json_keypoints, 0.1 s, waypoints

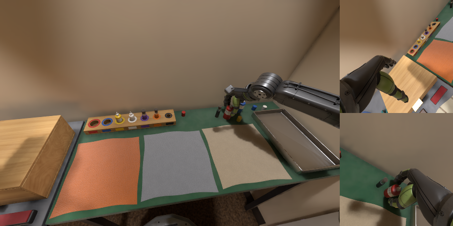R 522 -352 60, 1 0 -100, 99 -11 1, 50, tips 15 14 125, 24 79 125, 7 79 125, -10 40 66, -21 39 60. L 318 450 313, -1 0 -100, -94 34 1, 96, tips 15 12 123, 21 -106 124, 4 -106 125, -13 -107 122, -28 -104 102. Base. Head -8 45. Camera 101 -11 494, 70 -10 -71, -14 -99 0
{"right": {"points": [520.9, -352.1, 180.5, 486.9, -348.2, 60.3, 556.5, -355.6, 60.7], "thumb": [14.7, 14.3, 124.6], "index": [23.8, 79.1, 125.0], "middle": [6.6, 79.5, 125.2], "ring": [-9.8, 40.3, 65.8], "little": [-21.0, 39.4, 59.6]}, "left": {"points": [319.1, 450.0, 432.7, 263.6, 469.8, 313.1, 372.7, 430.4, 312.2], "thumb": [15.1, 12.0, 123.1], "index": [21.1, -105.7, 124.2], "middle": [4.0, -106.2, 125.3], "ring": [-12.5, -106.9, 121.5], "little": [-28.1, -104.4, 102.2]}, "base": [0.0, 0.0, 0.000], "head": [-0.139, 0.784]}

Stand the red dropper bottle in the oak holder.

{"right": {"points": [520.0, -353.0, 180.9, 491.4, -349.6, 60.7, 550.3, -355.8, 61.1], "thumb": [14.7, 21.3, 124.6], "index": [23.8, 74.1, 125.0], "middle": [6.6, 74.5, 125.2], "ring": [-9.9, 41.1, 65.1], "little": [-20.7, 39.5, 59.7]}, "left": {"points": [318.4, 451.0, 432.9, 263.3, 469.8, 313.0, 372.7, 431.2, 312.8]}, "base": [0.7, -0.1, 0.000], "head": [-0.140, 0.772]}
